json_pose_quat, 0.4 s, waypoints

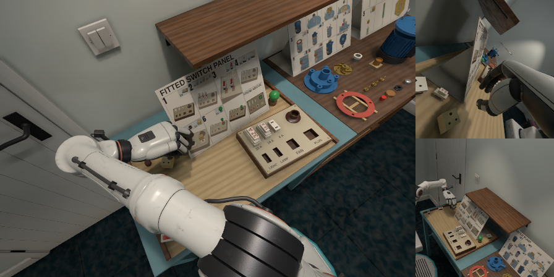R 598 136 133, -8 -35 -93, 16 -93 34, 30, tips 21 41 176, 34 92 178, 9 92 178, -14 57 94, -30 56 85. Base. Camera 262 146 701, 49 -17 -85, -46 -89 -9
{"arm": {"position": [0.598, 0.136, 0.133], "rotation": [0.175, 0.981, 0.071, -0.053], "gripper": 0.030, "thumb": [0.021, 0.041, 0.176], "index": [0.034, 0.092, 0.178], "middle": [0.009, 0.092, 0.178], "ring": [-0.014, 0.057, 0.094], "little": [-0.030, 0.056, 0.085]}, "base": [0.000, 0.000, 0.000]}

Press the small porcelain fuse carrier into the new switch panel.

{"arm": {"position": [0.671, 0.189, 0.095], "rotation": [0.194, 0.971, 0.118, -0.074], "thumb": [0.021, 0.042, 0.176], "middle": [0.009, 0.091, 0.178], "little": [-0.030, 0.056, 0.084]}}
